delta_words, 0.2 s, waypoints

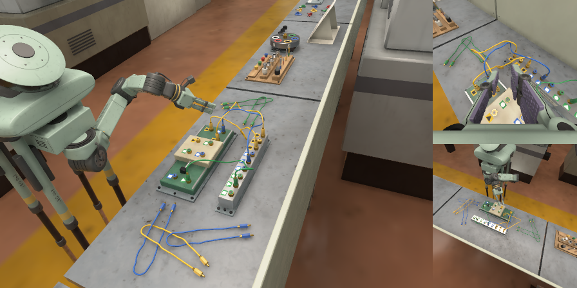R -91 629 1020, 72 62 30, 38 0 -92, 25. Base. Camera 893, -6 63 77, 100 9 0

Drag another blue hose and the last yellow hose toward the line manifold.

R right 0 tipaway 0 B524471500
